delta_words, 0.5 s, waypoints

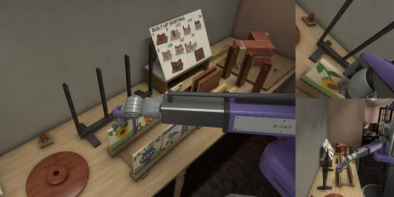R -110 750 645, 7 100 6, -63 0 78, 3, tips 15 37 122, 23 55 121, 8 56 123, -8 29 71, -16 29 63. Base. Camera 904, 0 68 74, 100 0 0

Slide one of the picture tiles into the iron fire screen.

R left 17 up 115 away 13 tipnear 1 tipleft 1 close 3t504526487i498488496m497486493r500500498l501500502
